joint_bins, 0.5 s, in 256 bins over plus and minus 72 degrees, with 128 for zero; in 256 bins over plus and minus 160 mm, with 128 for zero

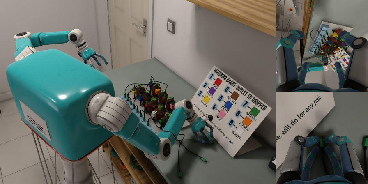R joints 27 16 -11 77 -23 -96 -142, 520 -433 36, 19 -67 -72, -81 31 -50, 22, tips 0 -17 122, 17 0 122, 0 18 122, -18 0 122. L joints 35 77 -30 126 93 -65 -84, 395 254 237, 22 -49 -84, 74 65 -18, 99, tips 0 56 123, 56 0 123, 0 -56 123, -56 0 124. Torso joints 526. Base. Camera -406 -787 1003, 60 54 -59, 67 -74 0

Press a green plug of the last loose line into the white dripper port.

128 127 127 125 128 131 130 50 128 127 129 131 128 129 128 131 129 127 128 129 128 128 128 128 128 128 128 201 128 128 128 128 128 128 128 128 128 128 128 128 128 128 128 128
